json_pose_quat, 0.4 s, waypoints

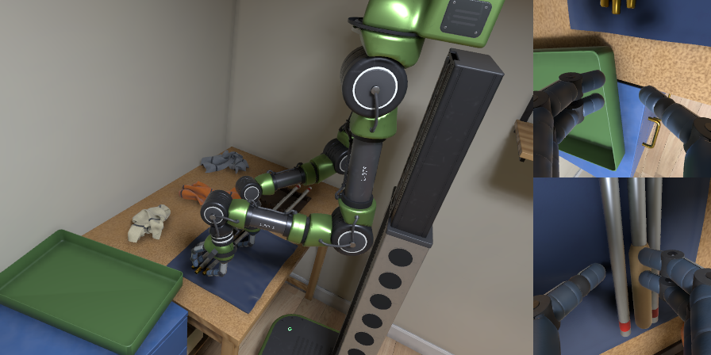R 401 47 55, 40 -5 -91, 91 -13 40, 29, tips 0 -24 145, 12 22 146, -12 22 147. L 394 288 143, 42 -6 -91, -90 13 -43, 30, tips 0 24 146, 12 -23 146, -12 -23 146. Base. Camera 36 956 939, 25 -81 -52, -92 -37 13
{"right": {"position": [0.401, 0.047, 0.055], "rotation": [0.155, 0.738, 0.642, 0.136], "gripper": 0.029, "thumb": [0.000, -0.024, 0.145], "index": [0.012, 0.022, 0.146], "middle": [-0.012, 0.022, 0.147]}, "left": {"position": [0.394, 0.288, 0.143], "rotation": [0.142, -0.640, 0.737, -0.165], "gripper": 0.030, "thumb": [0.000, 0.024, 0.146], "index": [0.012, -0.023, 0.146], "middle": [-0.012, -0.023, 0.146]}, "base": [0.000, 0.000, 0.000]}

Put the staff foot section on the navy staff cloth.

{"right": {"position": [0.376, -0.117, 0.079], "rotation": [0.090, 0.751, 0.649, 0.080]}, "left": {"rotation": [0.143, -0.640, 0.737, -0.165], "index": [0.012, -0.024, 0.146], "middle": [-0.012, -0.024, 0.147]}}
